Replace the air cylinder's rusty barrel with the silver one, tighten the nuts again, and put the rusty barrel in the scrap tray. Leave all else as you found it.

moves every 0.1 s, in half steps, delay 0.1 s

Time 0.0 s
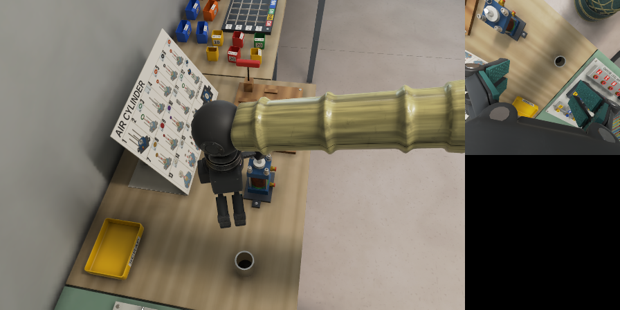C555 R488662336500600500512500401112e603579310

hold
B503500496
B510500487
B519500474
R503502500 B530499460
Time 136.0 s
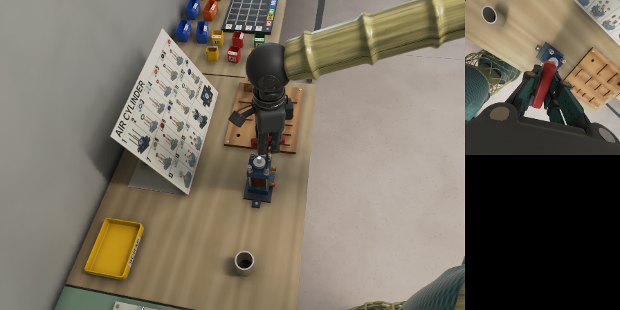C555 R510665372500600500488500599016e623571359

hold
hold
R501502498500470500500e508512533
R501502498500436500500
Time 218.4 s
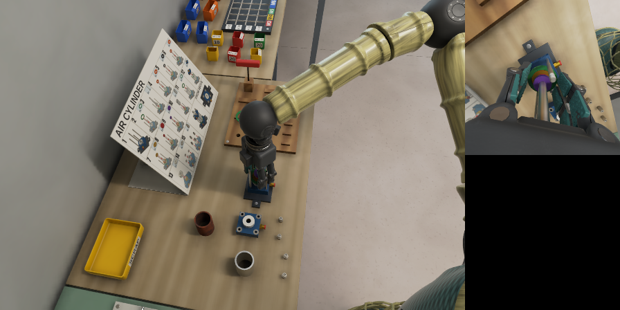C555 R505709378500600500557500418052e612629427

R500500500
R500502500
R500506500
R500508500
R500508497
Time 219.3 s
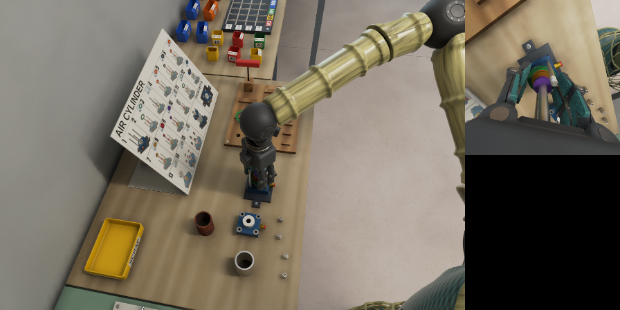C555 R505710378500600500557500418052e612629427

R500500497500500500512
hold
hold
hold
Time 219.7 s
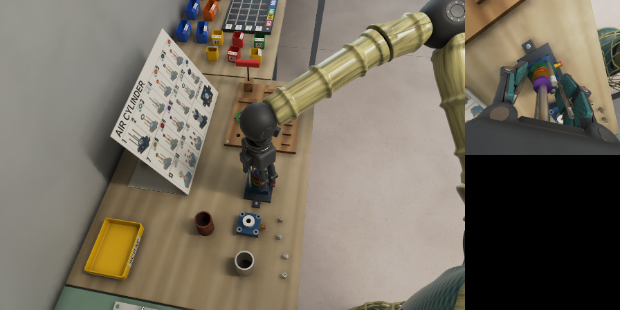C555 R505710378500600500557500418064e612629427

hold
hold
hold
R500482500500500500503e503500503
R500464500500500500503e507496501
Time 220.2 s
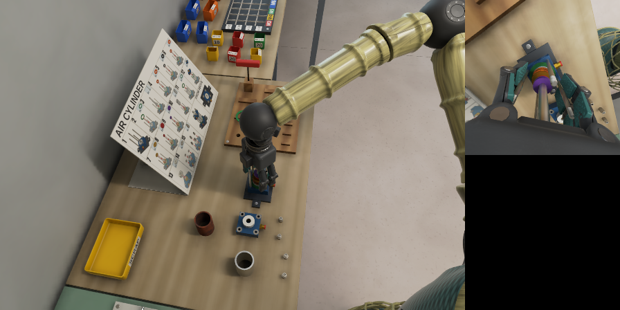C555 R505710378500600500557500418064e612629428

R500454500
R500450500
R498440499
R500428497e510478488
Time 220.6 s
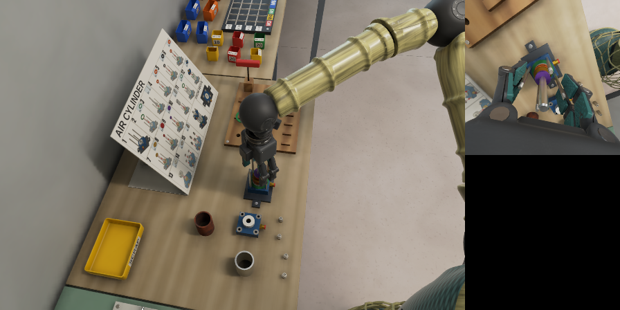C555 R505700378500600500557500418067e614626426

R500414497e512476486
R498408490e506470481
R491430455e485464471
R483460415e463460463
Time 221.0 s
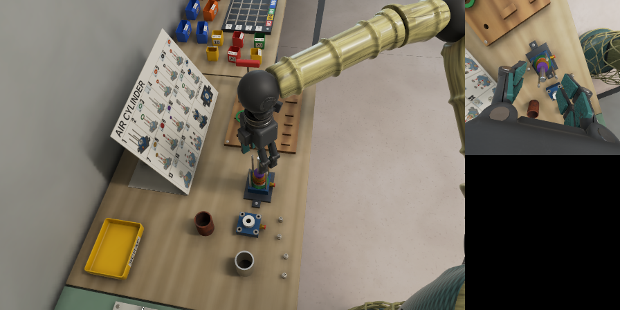C555 R504682377500600500557500418067e615619422

R479484392e449460459
R478494387e443462456
R480500385e441466455
R481500387e441468452
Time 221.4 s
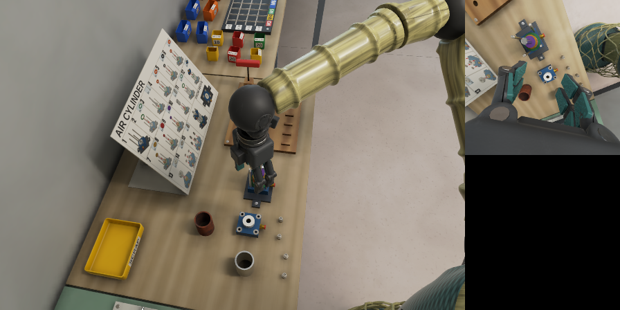C555 R500678354500600500557500418067e603611412

R478500387e439468448
R480504388e439472445
R480524394e438480447
R483548406e437490454
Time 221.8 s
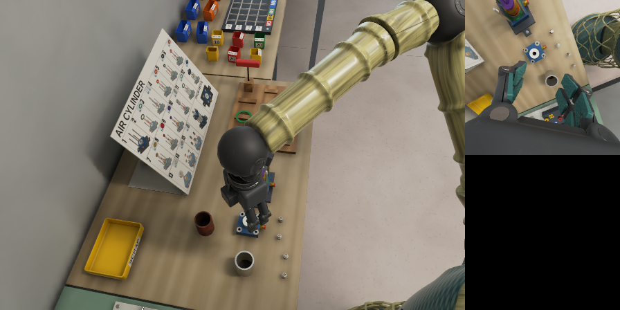C555 R496679330500600501557500418067e590605400

R488574437e444506473
R495588466e457518492
R499578489e469522502
R500554497e482516506
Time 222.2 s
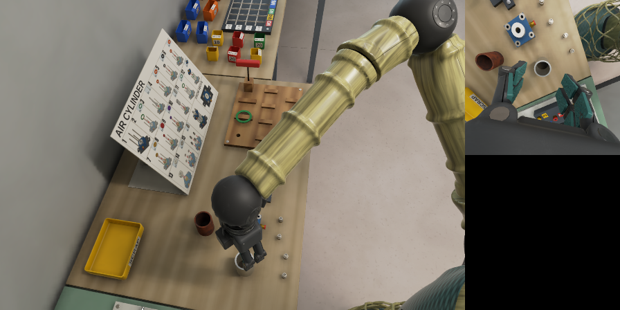C555 R494695318500600500557500418067e579607396

R500528500e492508503
Re499504502
R500500500
hold
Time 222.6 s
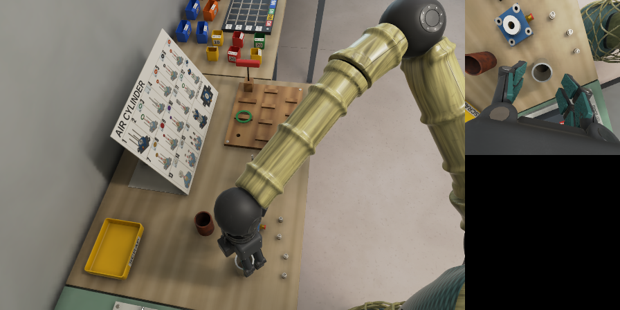C555 R494700318500600500557500418067e579608397

hold
hold
R500514500
R500530500
R500538500
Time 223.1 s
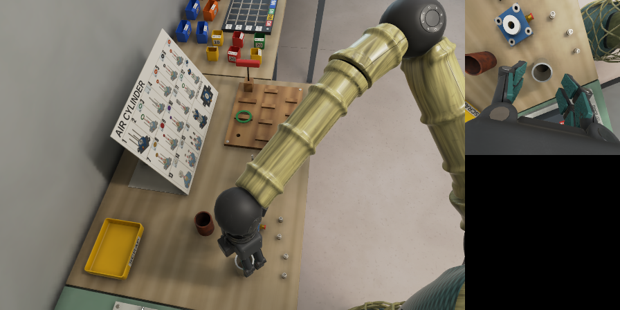C555 R494702318500600500557500418067e578609397

R500538500e486514504
R500534500e485514505
R500530500e487510502
R500518500e494504500
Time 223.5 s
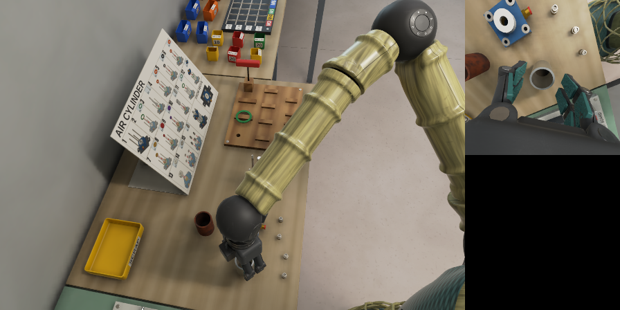C555 R494710318500600500557500418067e575611397

Re500502500
hold
hold
R500498500500500500460
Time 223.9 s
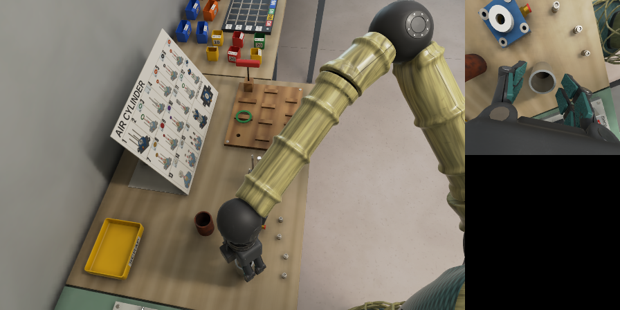C555 R494712318500600500557500418067e575611397

R500500500500500500460
R500500500500500500460
R498500499500500500460
R500500497500500500490
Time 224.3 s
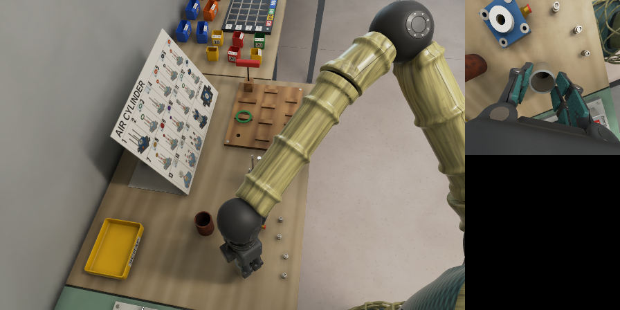C555 R494711318500600500557500418046e575611397

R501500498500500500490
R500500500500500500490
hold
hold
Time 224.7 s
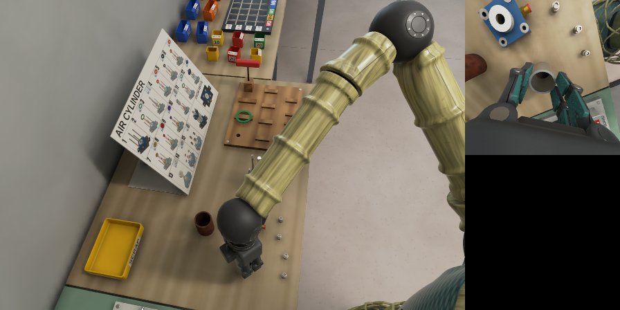C555 R494711318500600500557500418045e575611397

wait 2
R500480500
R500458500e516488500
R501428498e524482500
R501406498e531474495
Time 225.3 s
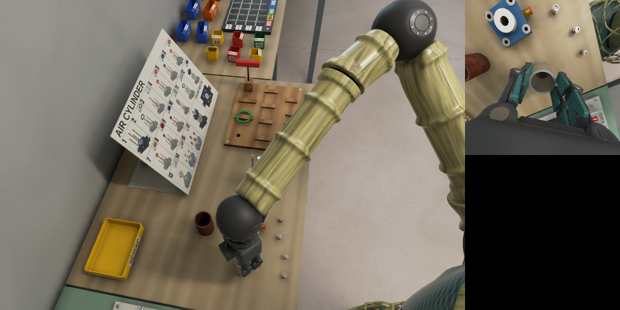C555 R494705318500600500557500418046e578609397

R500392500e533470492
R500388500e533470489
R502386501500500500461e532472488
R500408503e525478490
